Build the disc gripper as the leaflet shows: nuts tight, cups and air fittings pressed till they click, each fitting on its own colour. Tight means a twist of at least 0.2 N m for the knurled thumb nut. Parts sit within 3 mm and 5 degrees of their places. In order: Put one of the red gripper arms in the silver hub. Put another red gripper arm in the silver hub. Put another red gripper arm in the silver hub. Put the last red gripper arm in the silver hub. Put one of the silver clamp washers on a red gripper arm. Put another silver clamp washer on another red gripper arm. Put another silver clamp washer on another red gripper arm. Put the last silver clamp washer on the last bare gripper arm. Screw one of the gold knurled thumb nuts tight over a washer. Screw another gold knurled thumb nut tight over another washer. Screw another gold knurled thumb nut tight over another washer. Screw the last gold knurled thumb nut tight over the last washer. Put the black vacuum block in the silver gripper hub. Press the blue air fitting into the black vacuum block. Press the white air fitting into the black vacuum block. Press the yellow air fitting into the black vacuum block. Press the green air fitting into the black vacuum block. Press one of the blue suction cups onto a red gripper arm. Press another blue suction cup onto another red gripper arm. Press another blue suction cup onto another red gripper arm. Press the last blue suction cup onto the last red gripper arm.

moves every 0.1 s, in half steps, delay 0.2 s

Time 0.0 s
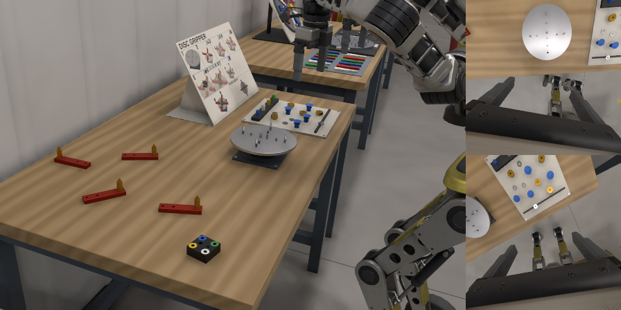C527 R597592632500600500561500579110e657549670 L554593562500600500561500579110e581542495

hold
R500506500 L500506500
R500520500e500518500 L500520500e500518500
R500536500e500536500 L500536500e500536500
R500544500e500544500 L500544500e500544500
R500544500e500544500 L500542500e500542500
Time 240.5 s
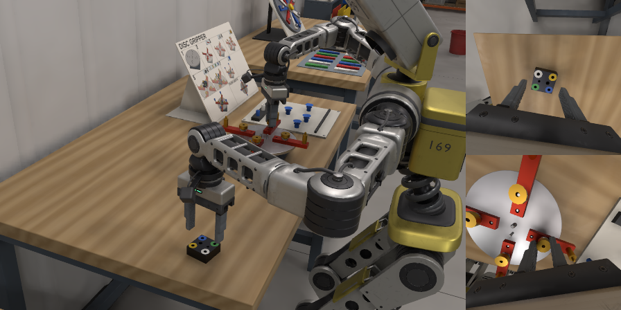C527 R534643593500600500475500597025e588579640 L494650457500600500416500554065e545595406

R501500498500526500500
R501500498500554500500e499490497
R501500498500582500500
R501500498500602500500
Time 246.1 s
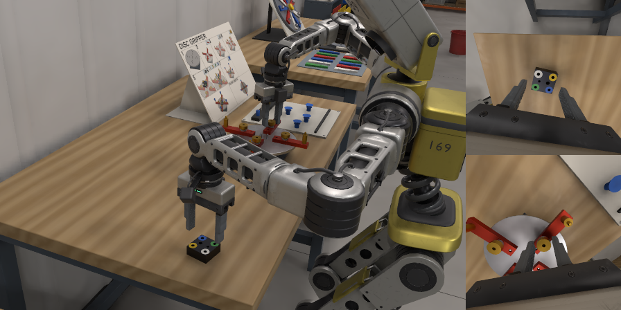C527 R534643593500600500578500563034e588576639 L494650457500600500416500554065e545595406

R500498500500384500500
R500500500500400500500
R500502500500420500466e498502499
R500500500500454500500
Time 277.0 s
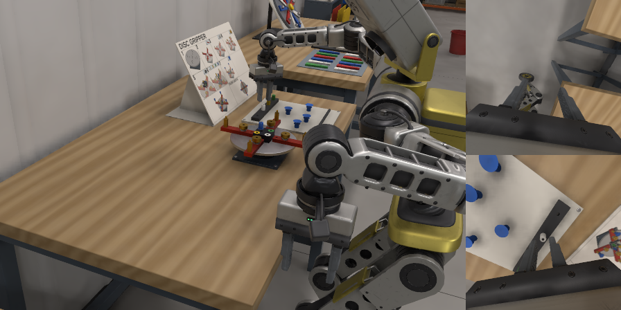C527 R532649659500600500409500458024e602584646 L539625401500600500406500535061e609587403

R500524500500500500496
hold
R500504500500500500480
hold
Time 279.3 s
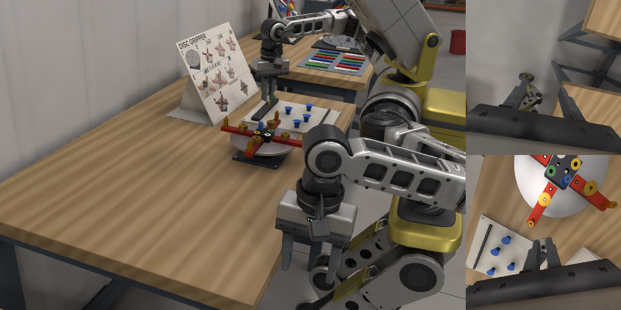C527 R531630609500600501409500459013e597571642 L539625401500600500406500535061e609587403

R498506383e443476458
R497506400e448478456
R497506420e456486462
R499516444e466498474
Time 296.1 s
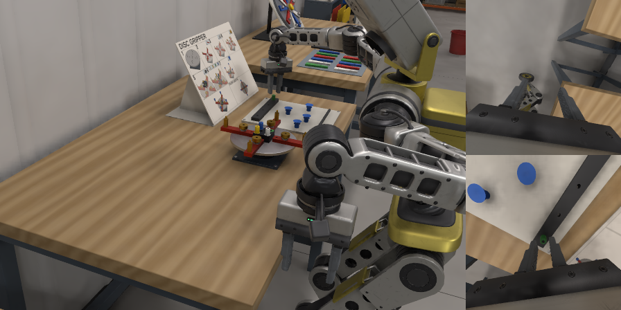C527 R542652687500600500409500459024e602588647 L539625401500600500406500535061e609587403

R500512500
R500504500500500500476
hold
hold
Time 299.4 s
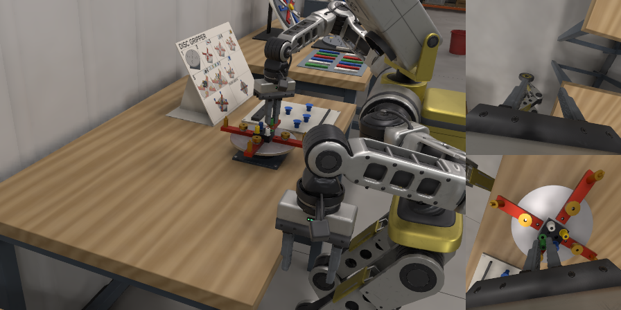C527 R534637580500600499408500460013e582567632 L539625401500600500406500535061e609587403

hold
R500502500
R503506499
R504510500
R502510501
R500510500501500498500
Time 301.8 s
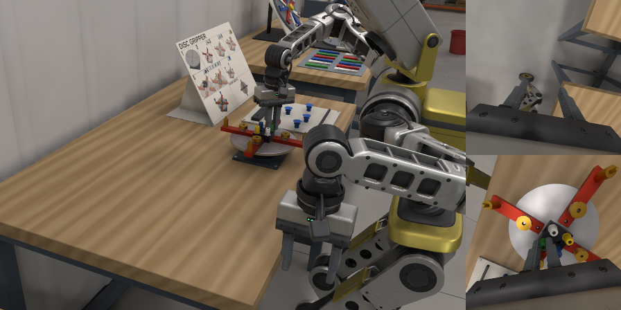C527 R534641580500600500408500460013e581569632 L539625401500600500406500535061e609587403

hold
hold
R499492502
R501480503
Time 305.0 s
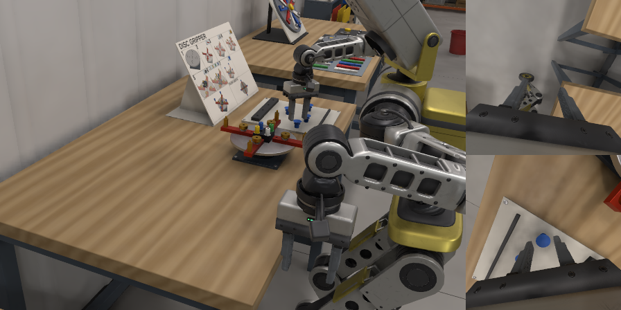C527 R560654630500600500409500459041e629589649 L539625401500600500406500535061e609586403

R500504500
hold
R500498500500500500464
hold
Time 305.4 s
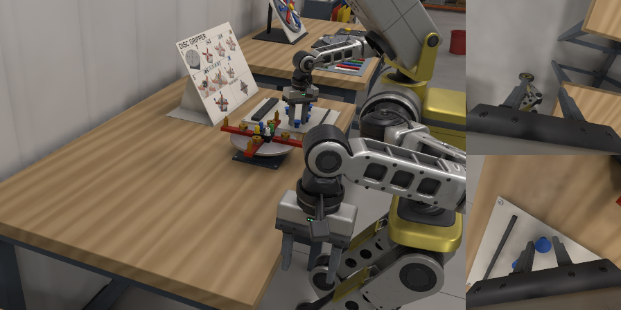C527 R560658630500600500409500459036e628589649 L539625401500600500406500535061e609586403

R500500500
hold
hold
hold
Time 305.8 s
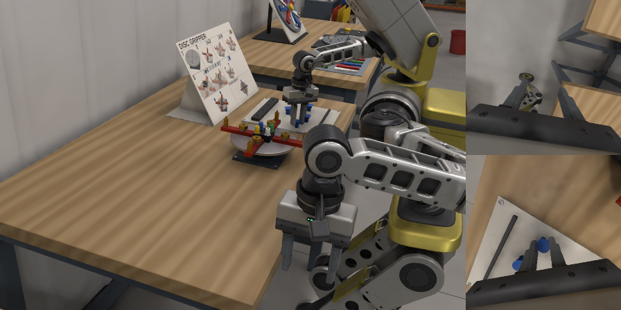C527 R560657630500600501409500459021e628589649 L539625401500600500406500535061e609586403

hold
R500488500
R497472496
R494450486
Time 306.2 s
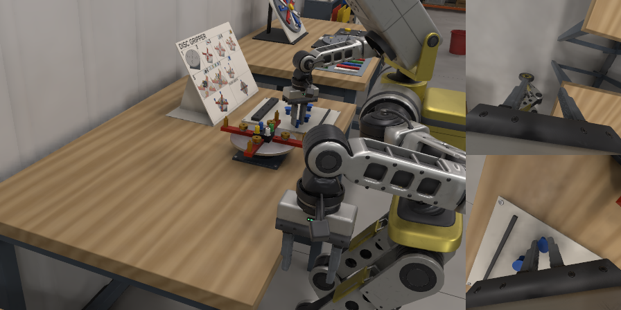C527 R560657630500600500409500459018e628589649 L539625401500600500406500535061e609586403

R487434473
R474424453
R465422436
R460428424e433450491
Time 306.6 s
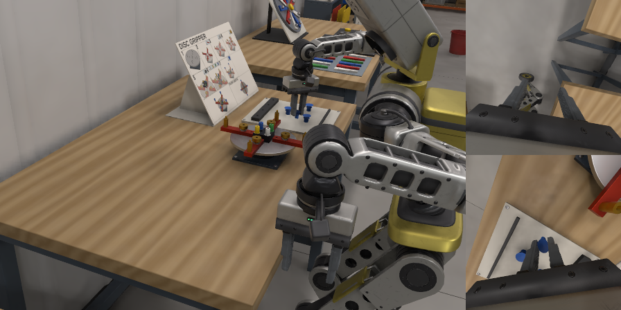C527 R558646626500600501409500459018e627587649 L539625401500600500406500535061e609586403

R458438419e428444484
R453458411e418448477
R448478402e408458469
R445492396e402462460
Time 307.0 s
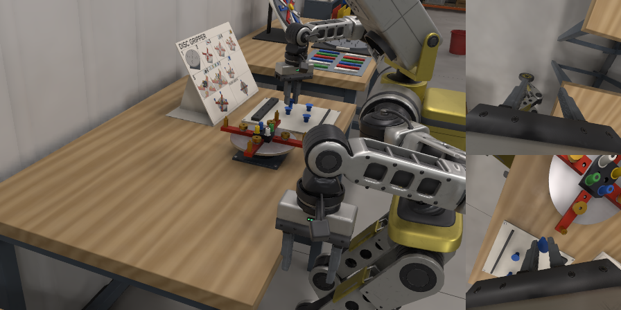C527 R549631609500600501409501459018e613577647 L539625401500600500406500535061e609587403

R444496393497500501500e403464449
R444496393
R444496393
R445498392
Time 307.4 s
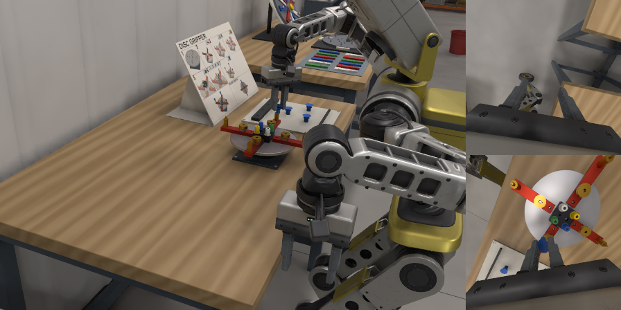C527 R537629587500600500409501459018e591568638 L539625401500600500406500535061e609587403

R444498393
R446496399
R452498409
R462504429
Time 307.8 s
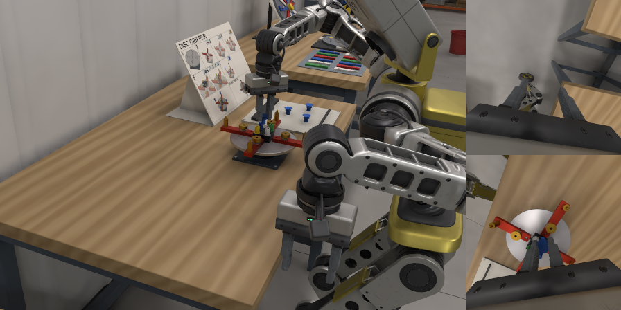C527 R525628563501600500409501459018e572564622 L539625401500600500406500535061e609587403

R473508451
R484516474
R492520489
R496514498
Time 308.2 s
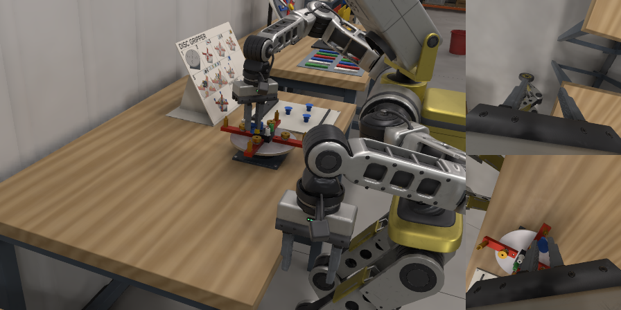C527 R518629549500600500409500459018e561565607 L539625401500600500406500535061e609587403

hold
hold
hold
hold
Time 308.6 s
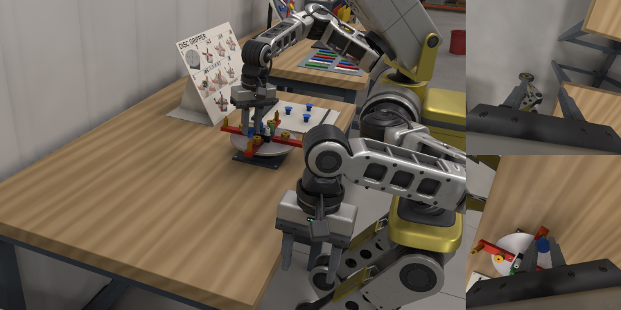C527 R518631548500600500409500459023e560566606 L539625401500600500406500535061e609587403

hold
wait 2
R500504500
R500508500502500501500
R500510500
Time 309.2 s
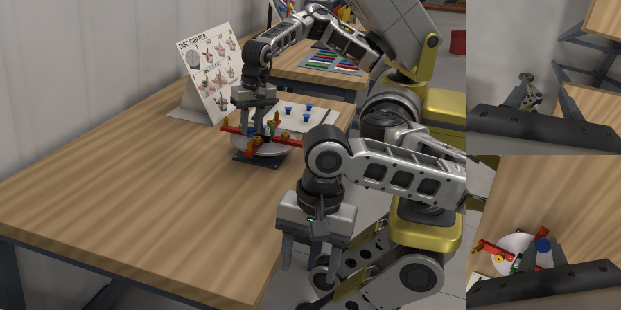C527 R518631548500600500409500459027e560566606 L539625401500600500406500535061e609587403

R500510500
R500510500
R500510500
R500510500
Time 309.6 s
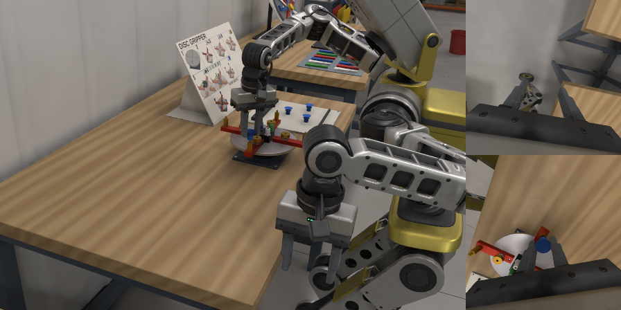C527 R518633548500600501409500459028e560567606 L539625401500600500406500535061e609587403

R499510502
R499510502
R500512500
R500516500
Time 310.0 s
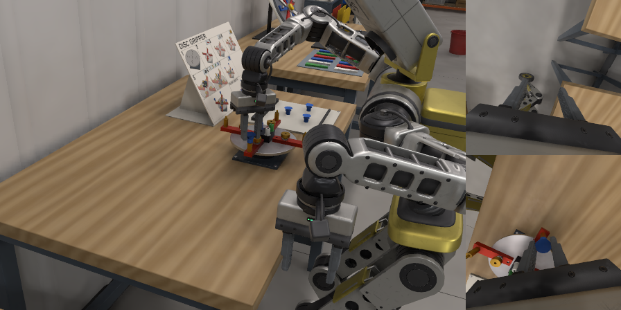C527 R518635548500600501409500459028e559568606 L539625401500600500406500535061e609587403

R500520500
hold
R500514500
R500510500
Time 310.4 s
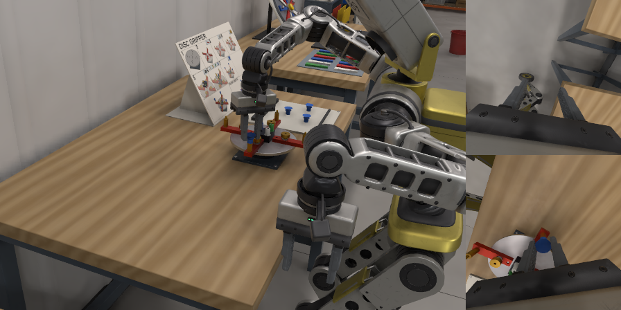C527 R518636548499600501409500459028e559568606 L539625401500600500406500535061e609587403

R500506500
hold
R500504500
hold
hold
R500500500
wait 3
R500500500500500500511
hold
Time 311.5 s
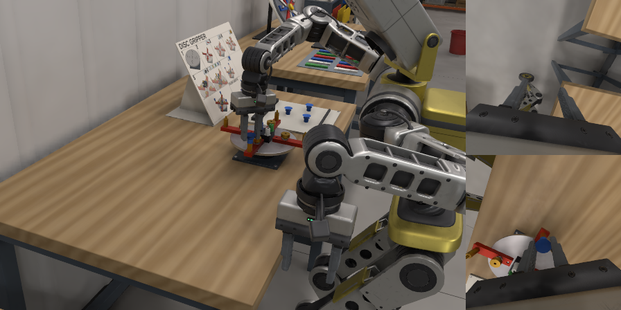C527 R518636548500600501409500459028e559568606 L539625401500600500406500535061e609587403

hold
hold
R500496500
R501484503
R505472512
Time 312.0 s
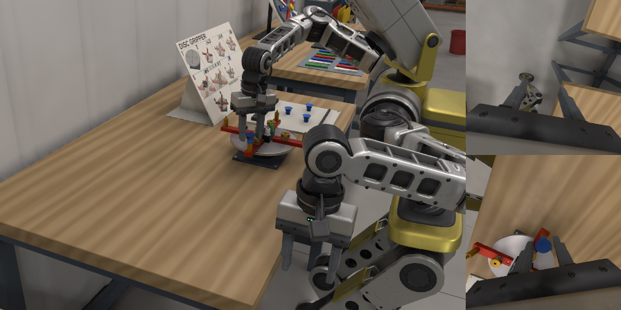C527 R518636548500600501409500459039e559568606 L539625401500600500406500535061e609587403

R514468525
R525474544500500500503
R537486570
R548500591
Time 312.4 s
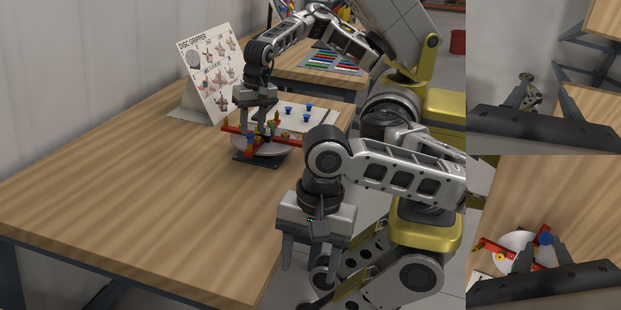C527 R519631551499600501409500459039e562565609 L539625401500600500406500535061e609587403

R557506605
R562508609
R562508612499500497500
R560508613
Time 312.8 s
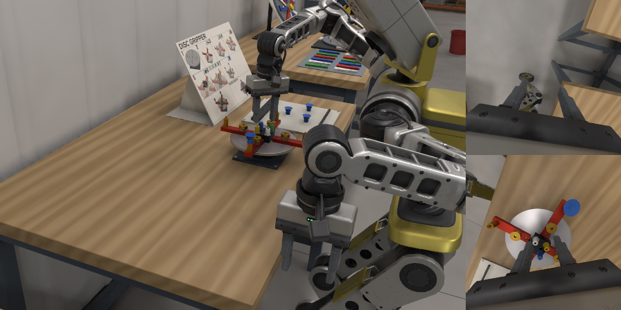C527 R529629570499600500409499459042e574565625 L539625401500600501406500535061e609587403

R562508614
R562510612e613532552
R561514611e610536539
R559522610e608546530
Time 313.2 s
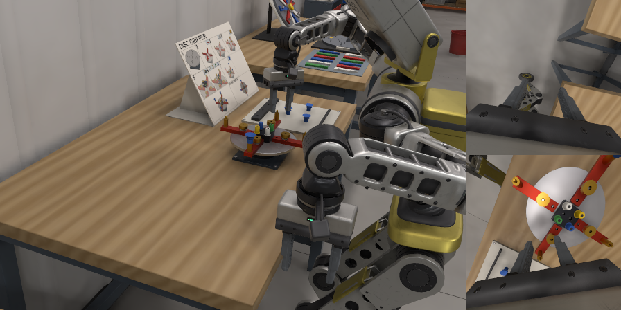C527 R542631594500600500409500459042e596572642 L539625401500600501406500535061e609587403

R559532610e602554520
R560538608e600554510
R557542605
R552542598501498498500
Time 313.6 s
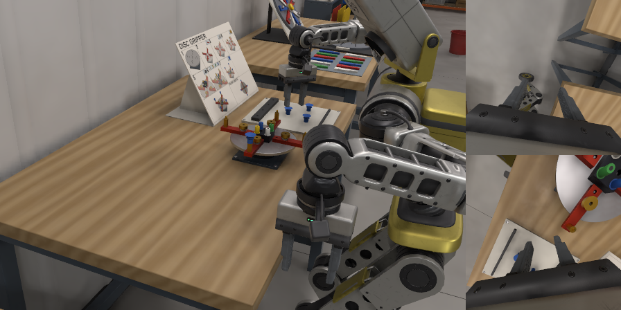C527 R555636618500600499409499459042e620582649 L539625401500600501406500535061e609587403

R544536582
R534528562
R518524536
R507520517
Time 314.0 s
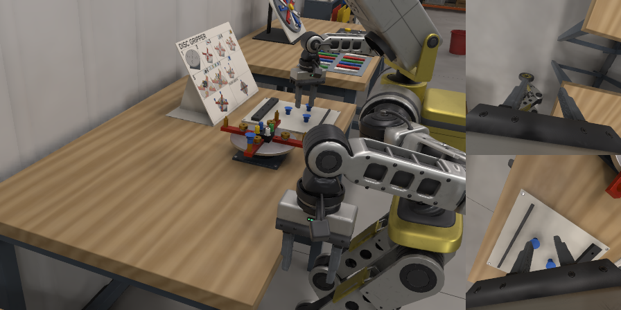C527 R566644638500600499409500458042e637592648 L539625401500600500406500535061e609587403

hold
hold
hold
hold
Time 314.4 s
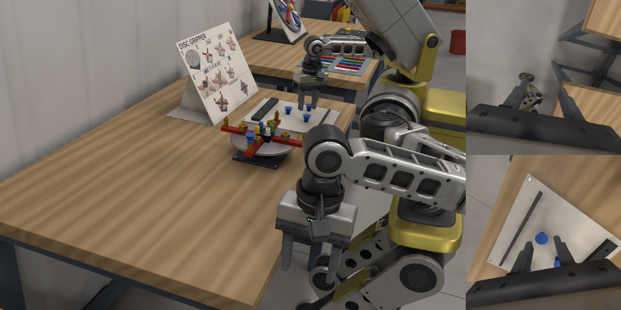C527 R569648643501600500409500458042e640594647 L539625401500600500406500535061e609587403

R500500500
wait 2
R503508504
R505516507502502501500
R505530507
R504540502500500500500
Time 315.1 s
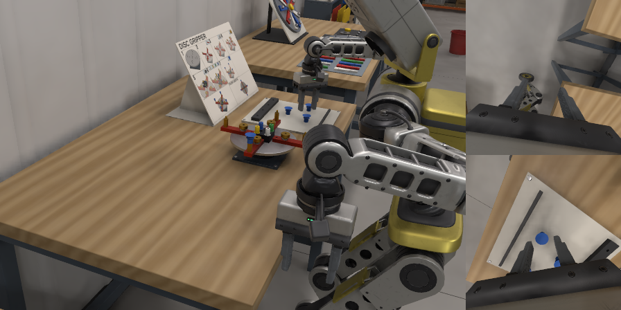C527 R569649643500600500409500459042e641594647 L539625401500600500406500535061e609587403

R500538500
R498526499500500500494
R500512500
R500504500
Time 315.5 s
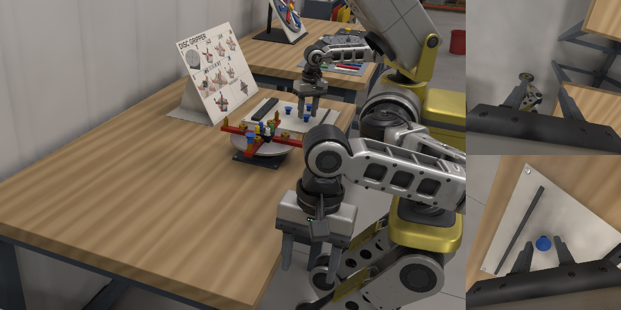C527 R569657644500600500409500459042e641595647 L539625401500600500406500535061e609587403

hold
R500500500500500500464
hold
hold
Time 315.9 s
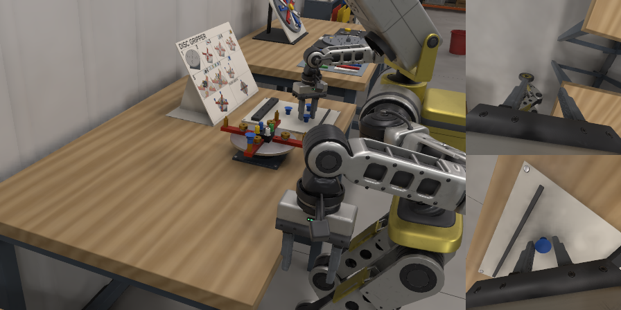C527 R569658644500600500409500459028e641595647 L539625401500600500406500535061e609587403

hold
hold
hold
R498486499
R496472496
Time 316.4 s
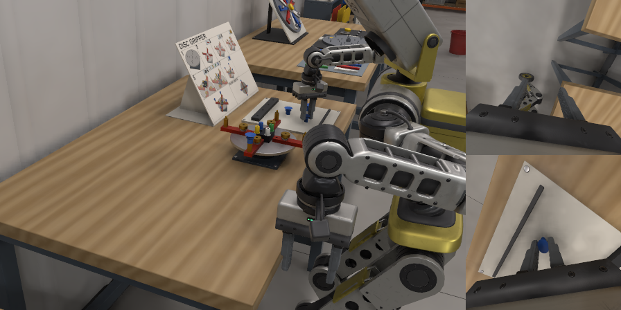C527 R569658644500600500409500459019e641595647 L539625401500600500406500535061e609587403

R484454487
R468444475
R445442457
R428446444e419446509
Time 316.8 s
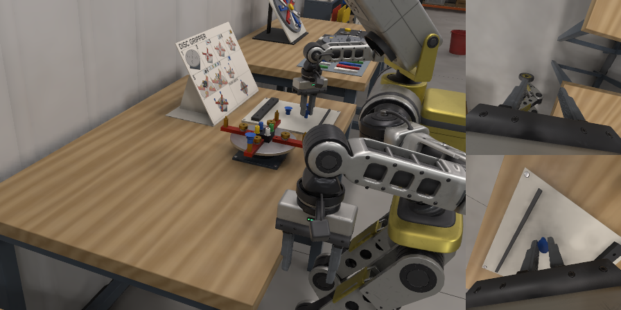C527 R568652643500600500409500459018e640594648 L539625401500600500406500535061e609587403

R415448433
R410446430
R409450427
R407454427
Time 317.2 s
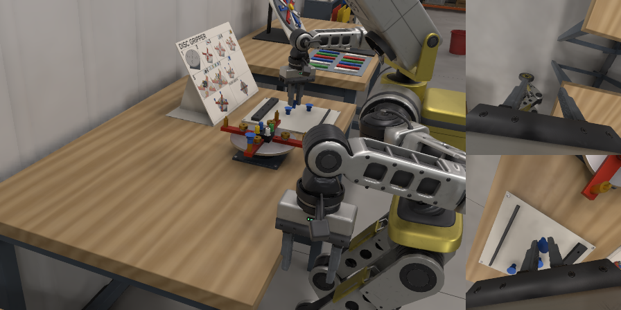C527 R553640631501600501409501459018e623584649 L539625401500600500406500535061e609587403

R404466423
R403480422e394466453
R401490421e395476445
R400494423e397486437
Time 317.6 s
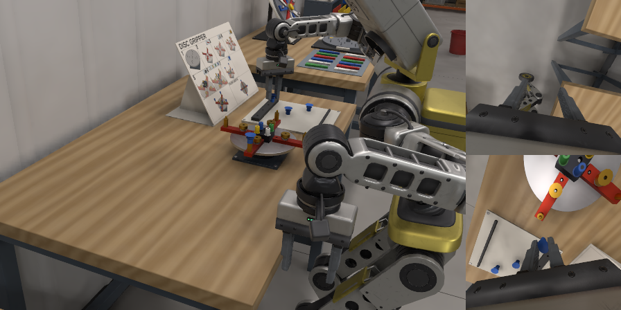C527 R533630615501600500409501459018e599574643 L539625401500600500406500535061e609587403

R403496425e404494432
R410496430e417498429
R429500444
R450506461
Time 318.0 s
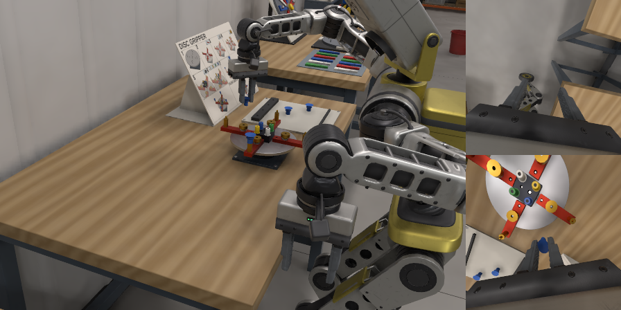C527 R512628598501600500409501459018e576570629 L539625401500600500406500535061e609587403

R470516480
R486522493
R496516498499500502500
hold
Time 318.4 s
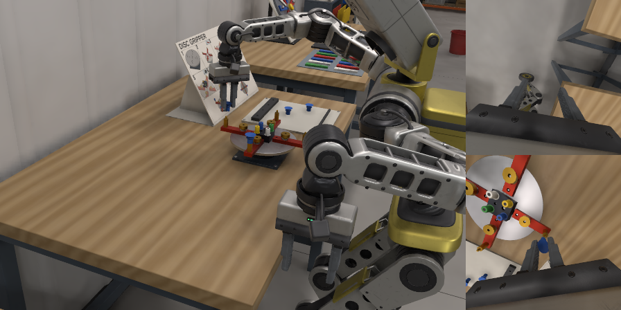C527 R500630588501600500409501459019e565572619 L539625401500600500406500535061e609587403

hold
hold
hold
hold
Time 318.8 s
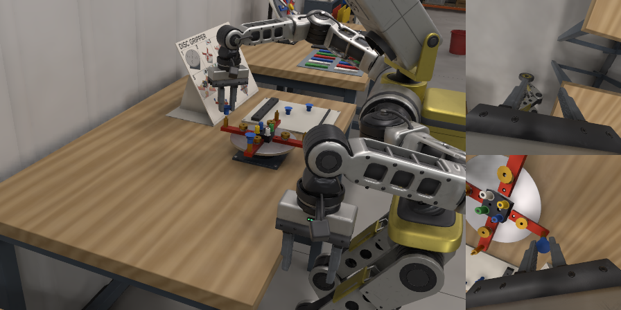C527 R500632588500600500409500459024e565573619 L539625401500600500406500535061e609587403

hold
R499500502
R499504502
R500508504501500498500
R501510503
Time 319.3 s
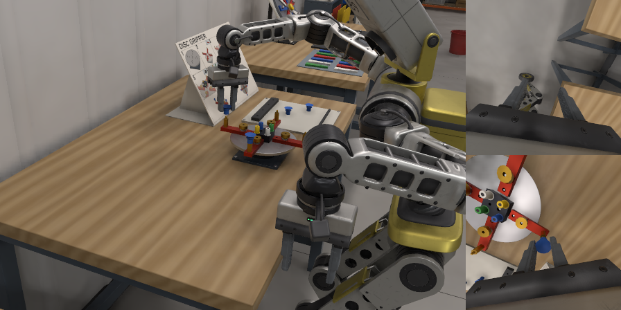C527 R500632588500600500409500459027e565573619 L539625401500600500406500535061e609587403

R500510500
R500510500
R500510500
R500512500
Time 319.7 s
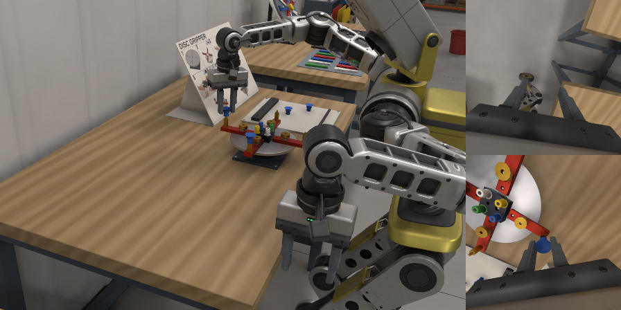C527 R500634589501600500409501459027e565574619 L539625401500600500406500535061e609587403

R499514502
R499512502
R499512502
R499516502
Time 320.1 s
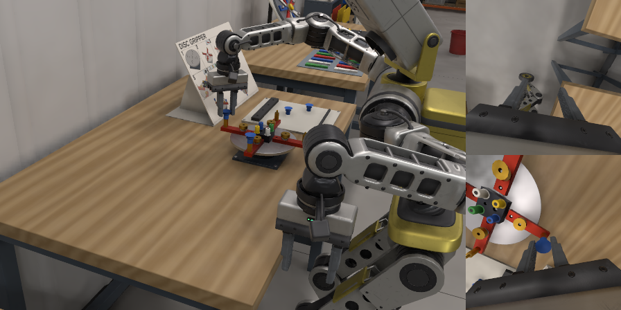C527 R500635589501600500409501459028e565574619 L539625401500600500406500535061e609587403

R499520502
R499516502501500498500
R499512502
R499508502
R499504502
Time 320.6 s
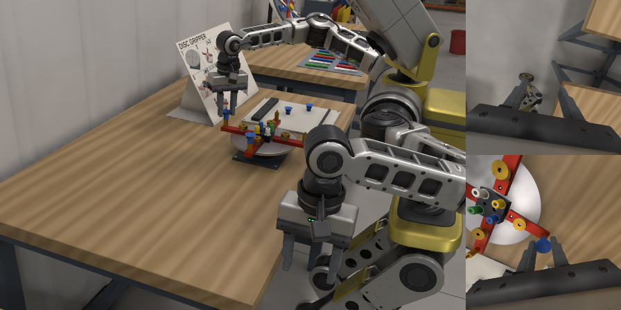C527 R500636589501600500409501459028e564575619 L539625401500600500406500535061e609587403

hold
hold
R500500500
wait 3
R500500500500500500511
hold
hold
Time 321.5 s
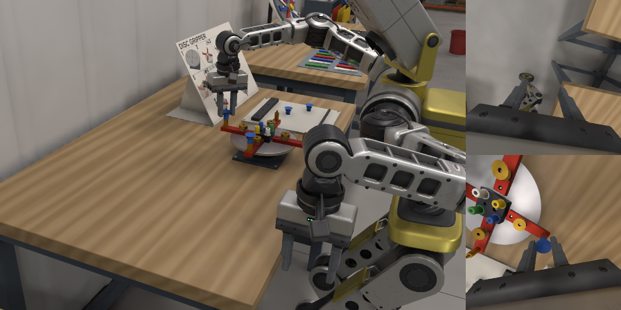C527 R500636589501600501409501459028e564575619 L539625401500600500406500535061e609587403

hold
R499496502
R501484503
R507472508
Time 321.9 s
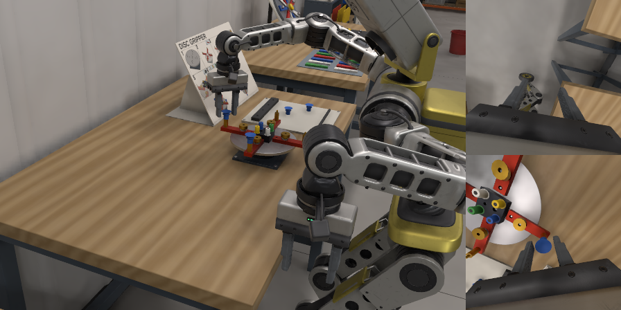C527 R500636589501600501409501459039e564575619 L539625401500600500406500535061e609587403

R516468521
R528472538500500500503
R545486558
R560502577
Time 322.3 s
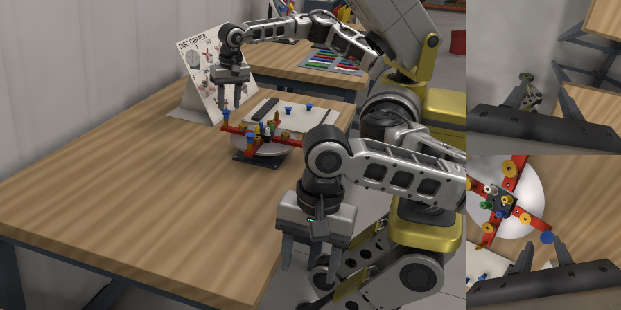C527 R502630592501600501409501459039e567572621 L539625401500600500406500535061e609587403

R569516590
R573526595
R575528596
R575528596500498500500
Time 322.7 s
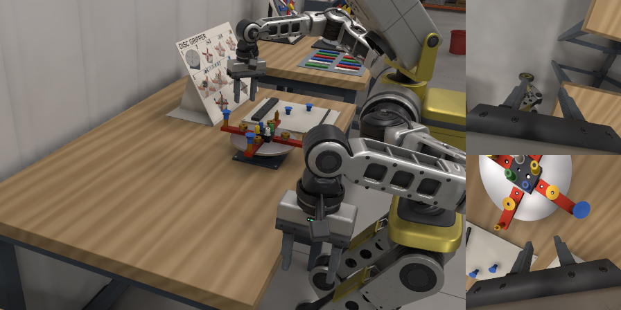C527 R515631609501600500409501459042e580573633 L539625401500600500406500535061e609587403

R573528595e589520540
R573528595500500500500
R573526595
R575528596
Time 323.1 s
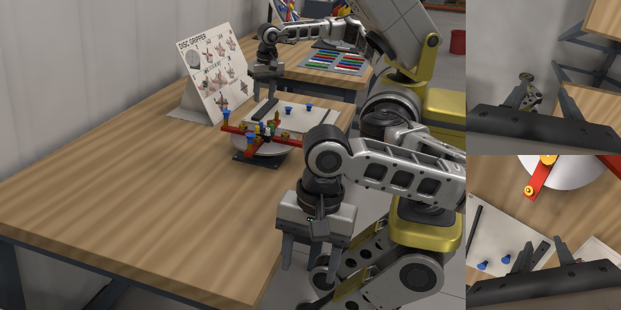C527 R531637630500600500409500458042e599578644 L539625401500600500406500535061e609587403

R574528593
R567526585
R553522569
R538518550
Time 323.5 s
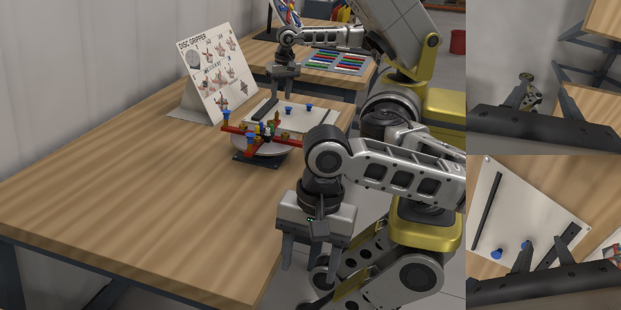C527 R547643651500600500409500459042e617584649 L539625401500600500406500535061e609587403

R521518529
R509516513
hold
hold
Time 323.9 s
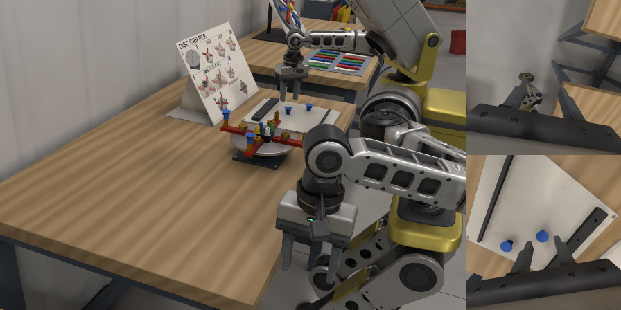C527 R554648660500600500409500459042e625588649 L539625401500600500406500535061e609587403

hold
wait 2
R501510498
R502522496
R501534498
